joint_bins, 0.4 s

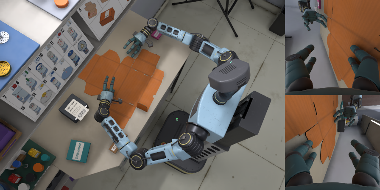R joints 44 30 -30 56 115 -73 -86, 611 -150 64, 22 94 -27, 6 26 96, 92, tips 18 -56 130, 19 53 131, -19 53 131, -19 -53 131. L joints 42 37 -43 77 111 -51 -68, 598 93 61, 32 -87 -38, -13 36 -93, 88, tips 19 52 131, 19 -53 131, -19 -53 131, -19 52 131. Torso joints 678. Base. Camera 225 529 1491, 12 -31 -94, -88 -48 5

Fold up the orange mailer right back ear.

133 134 120 155 128 141 154 202 129 130 128 128 128 128 128 128 128 128 128 128 128 128 128 127 128 128 127 225 128 128 128 128 128 128 128 128 128 128 129 128 128 128 128 128
